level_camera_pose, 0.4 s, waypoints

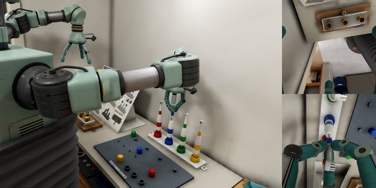R 175 400 933, 0 100 0, -96 0 -28, 7, tips 0 -11 146, 10 6 146, -10 5 146. L -332 255 1212, 0 100 0, 85 0 -52, 142, tips 0 82 147, 71 -41 147, -71 -41 147. Base. Camera 593, 2 34 94, 100 -7 0
R544600483500600500404500472007t500500500i500500500m500500500 L417564553500600500585500448142t500500500i500500500m500500500 B500500500

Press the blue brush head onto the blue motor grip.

R544603483500600500406500466000t500509496i488493493m513493492
